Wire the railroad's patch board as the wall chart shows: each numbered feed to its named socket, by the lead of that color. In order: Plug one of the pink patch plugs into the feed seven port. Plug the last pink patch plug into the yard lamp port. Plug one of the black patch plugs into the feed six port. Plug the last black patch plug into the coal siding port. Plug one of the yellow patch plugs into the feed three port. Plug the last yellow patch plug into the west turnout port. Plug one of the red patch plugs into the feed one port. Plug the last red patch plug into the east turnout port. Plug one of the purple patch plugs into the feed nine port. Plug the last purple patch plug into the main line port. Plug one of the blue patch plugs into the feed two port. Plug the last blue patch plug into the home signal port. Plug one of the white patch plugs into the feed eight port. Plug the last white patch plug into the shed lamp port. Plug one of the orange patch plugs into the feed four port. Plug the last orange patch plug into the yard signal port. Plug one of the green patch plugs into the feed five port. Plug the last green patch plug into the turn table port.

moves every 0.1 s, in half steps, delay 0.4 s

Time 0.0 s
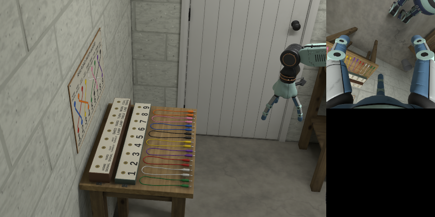C535 R623734577500600500495500400142t500418647i571541647m429541647e693652530

hold
B502499500
B506496499
B512491499
B518487499
B524483498
B530478497
B534475497
B538472497
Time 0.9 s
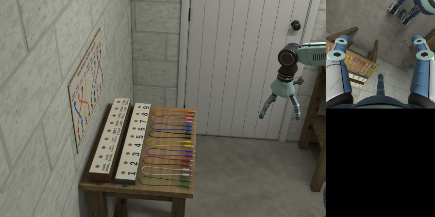C535 R620733580500600500495500400142t500418647i571541647m429541647e691652532

B543469496
B547466496
B549465496
B550464496
B551463496
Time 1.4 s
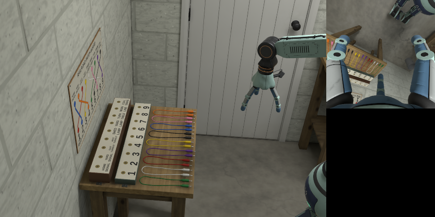C535 R604733595500600500494500400142t500418647i571541647m429541647e675652545

B552462495
B553461495
B552462496
B550464496
B548465496
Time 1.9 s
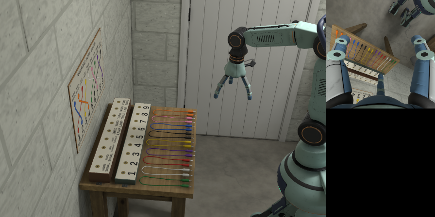C535 R578734617500600500492500400142t500418647i571541647m429541647e649652566

B545467496
B542470496
B538473497
B533476497
B528480498
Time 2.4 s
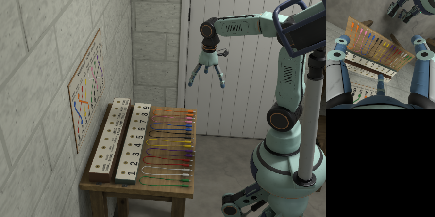C535 R553734641500600500491500400142t500418647i571541647m429541647e623652589

B523483498
B517487498
B511492499
hold
hold
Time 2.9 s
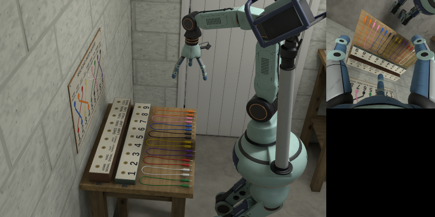C535 R537734657500600500490500401142t500418647i571541647m429541647e605652605

hold
hold
hold
hold
hold
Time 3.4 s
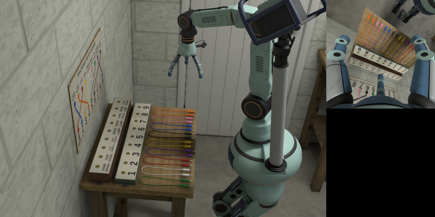C535 R533734660500600500489500401142t500418647i571541647m429541647e600652609

Rt500503500i496498500m504498500
Rt500506501i492495502m508495502
Rt500514504i475486506m525486506
Rt500515504i475486505m525486505
Rt500513502i475486503m525486503
Rt500508500i475486499m525486499
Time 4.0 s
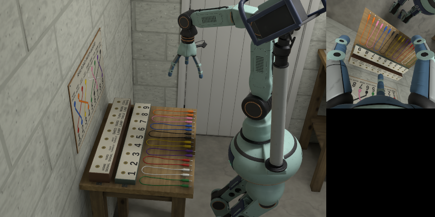C535 R533734660500600500489500401142t500419647i570540647m430540647e600652609

Rt500507499i476486496m524486496
Rt500509499i477486495m523486495
Rt500512498i484490496m516490496
Rt500513497
hold
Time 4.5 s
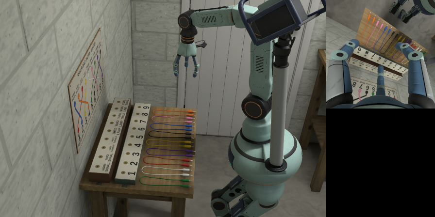C535 R533734660500600500489500401084t500438650i537522652m463522652e600652609

hold
R500512500500510500500
R503526500500524503500
R504548501500544503500
R506568503500562503500
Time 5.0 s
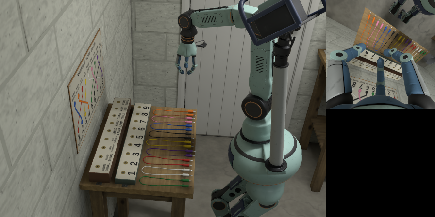C535 R533734660500600500489500401036t500454647i514508647m486508647e600652609

R506586503499574501500
R506594503499578501500
R507598501499578501500
R507596501497576500500
R509596503497578500500
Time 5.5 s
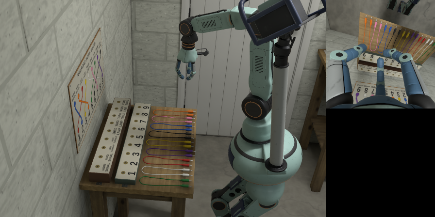C535 R534744660499600500459500409035t500455647i514507647m486507647e599652610

R507596504499578499500
R507594501499572499500
R506596500500566500500
R503586500501546501500
R501576499501526501500
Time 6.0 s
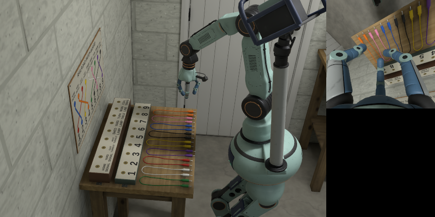C535 R536770661498600499409498459035t500455647i514507647m486507647e589654617

R501562501500512500500
R501548504500504500500
R500532506501502501500
R500520506
hold
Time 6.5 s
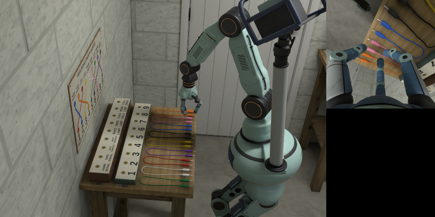C535 R537794661499600500400499509035t500455647i514507647m486507647e574660628

hold
R500500500
hold
hold
hold
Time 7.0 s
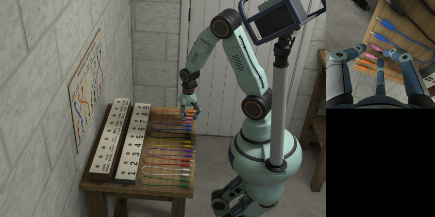C535 R537802662498600500401498511035t500455647i514507647m486507647e568664633

R500510500
R501522499
R501526499
R500522500
R500516500
R500512500
hold
